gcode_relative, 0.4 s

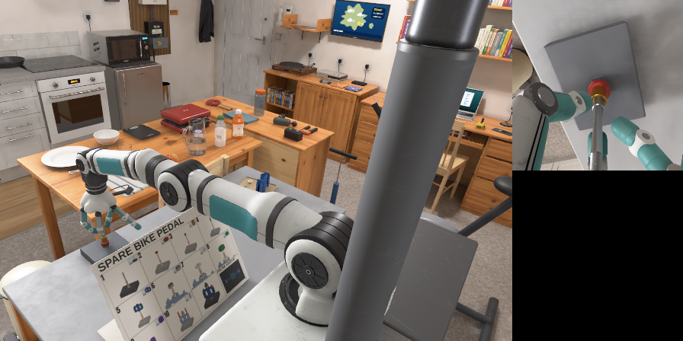R 823 27 969, 3 0 -100, -34 94 -1, 26, tips 0 -21 146, 113 -37 129, 12 17 146, -12 17 147, -111 -36 131. Base. Camera -115 469 1721, 52 -71 -47, -78 -62 7

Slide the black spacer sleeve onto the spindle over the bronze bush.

G91 G1 X-0.9 Y0.2 Z10.5 A0.0 B0.0 C0.0 S26.0
M100 (little) -1.0 -0.5 -0.9
